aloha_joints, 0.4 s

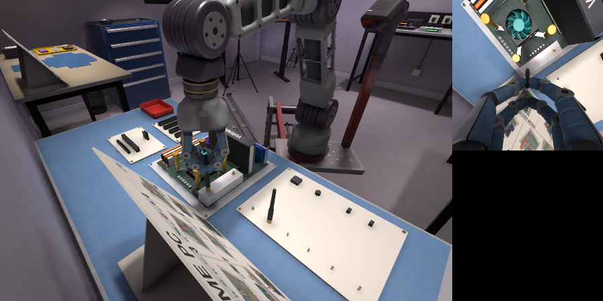R joints 36 24 76 0 80 -141, 792 -348 141, 1 0 -100, -25 97 0, 1, tips 19 -8 147, 18 9 147, -18 5 145, -18 -6 145. Torso joints 191. Base. Camera 1157 -263 439, -81 -9 -59, -11 99 -1
[0.636, 0.415, 1.329, 0.002, 1.390, -2.457, 0.01, 0.019, -0.008, 0.147, 0.018, 0.009, 0.147, -0.018, 0.005, 0.145, -0.018, -0.006, 0.145, 0.191, 0.000, 0.000, 0.000]

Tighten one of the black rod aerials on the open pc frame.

[0.659, 0.432, 1.304, 0.005, 1.395, -1.587, 0.00, 0.019, 0.006, 0.139, 0.018, -0.011, 0.136, -0.018, -0.012, 0.136, -0.018, 0.011, 0.136, 0.191, 0.000, 0.000, 0.000]
